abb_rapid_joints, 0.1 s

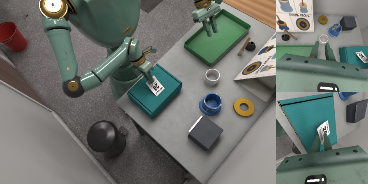R joints 62 36 -87 124 68 -110 34, 411 -122 150, 48 -2 -88, 88 -3 48, 13. L joints 44 42 -39 121 69 -100 66, 515 197 275, 65 -18 -74, -27 -96 0, 22. Torso joints 449. Base. Camera 757 -411 1053, -35 20 -91, 72 68 -13
T_ROB_R: MoveAbsJ [61.7,36.3,-86.8,123.7,67.8,-110.2,33.9], vmax, fine, tool0;
T_ROB_R: g_MoveTo 13.2;
T_ROB_L: MoveAbsJ [43.6,42.4,-38.8,121.0,69.3,-100.0,66.5], vmax, fine, tool0;
T_ROB_L: g_MoveTo 22.0;
Set_torso [449.3];
Set_base [0.0,0.0,0.0];

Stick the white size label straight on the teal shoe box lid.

T_ROB_R: MoveAbsJ [63.5,34.8,-84.0,113.8,70.1,-103.0,23.5], vmax, fine, tool0;
T_ROB_L: MoveAbsJ [43.6,42.5,-38.8,121.1,69.4,-100.0,66.5], vmax, fine, tool0;
Set_base [0.1,0.0,0.0];
